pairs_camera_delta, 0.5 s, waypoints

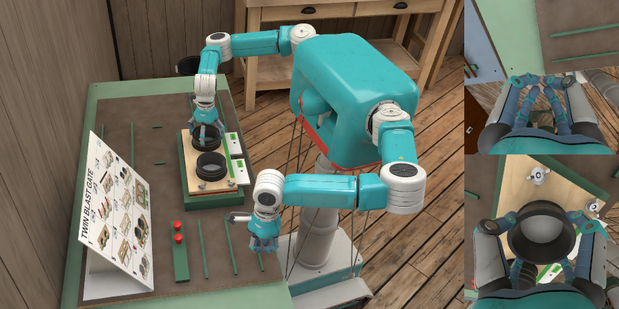R -93 -72 1601, -2 74 67, 98 14 -12, 91, tips 0 -53 123, 53 0 123, 0 52 123, -52 0 123. L 78 238 1157, -3 75 66, -72 -47 50, 12, tips 0 13 123, 13 0 123, 0 -13 123, -13 0 123. Base. Camera 1135, 2 -75 -67

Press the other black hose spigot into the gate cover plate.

R: position x=+1 y=+0 z=-1 rotation rx=+0.1 ry=+0.1 rz=-0.2 grip=-14 thumb thumb_x=+0 thumb_y=+44 thumb_z=-13 index index_x=-61 index_y=+0 index_z=-27 middle middle_x=+0 middle_y=-60 middle_z=-27 ring ring_x=+60 ring_y=+0 ring_z=-27 | L: position x=-1 y=+0 z=+0 grip=+1 thumb thumb_x=+0 thumb_y=+0 thumb_z=+0 index index_x=+0 index_y=+0 index_z=+0 middle middle_x=+0 middle_y=+0 middle_z=+0 ring ring_x=+0 ring_y=+0 ring_z=+0
